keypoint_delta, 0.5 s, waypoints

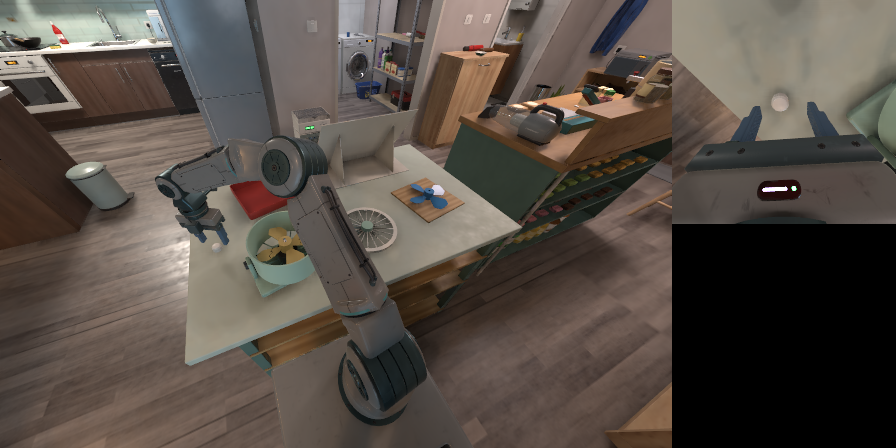R -389 549 459, 0 100 1, 99 0 -13, 66. Base. Head -22 46. Camera 599, 0 72 69, 100 0 0

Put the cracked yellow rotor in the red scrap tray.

R553431484507494552474505470 B500500500
